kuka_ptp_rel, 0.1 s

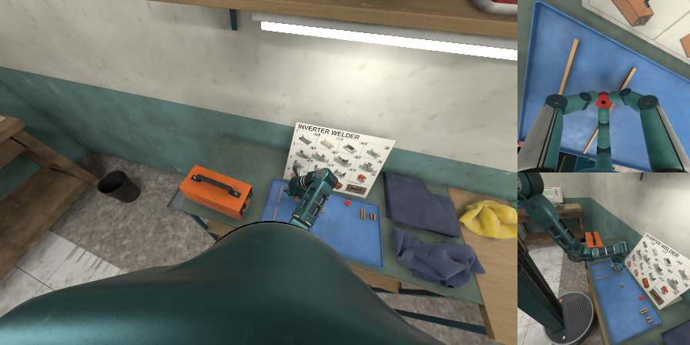R joints 24 18 86 42 -107 88, 472 -94 43, 5 -1 -100, -19 -98 0, 19, tips 0 -18 151, 15 9 150, -14 8 150. Torso joints 743. Base. Camera 99 13 804, 53 10 -84, 19 -98 0

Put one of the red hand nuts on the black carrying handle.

PTP_REL {A1 -0.10, A2 -1.00, A3 5.99, A4 1.30, A5 -1.50, A6 2.08}
GRIP(20.7)
